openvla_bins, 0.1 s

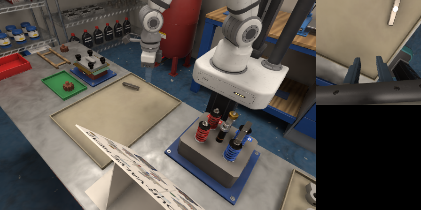R -36 -115 756, -6 73 68, 11 -67 74, 30. Base. Camera 570, 6 -73 -68

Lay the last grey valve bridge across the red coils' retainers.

114 120 142 126 136 136 70 128 128 128
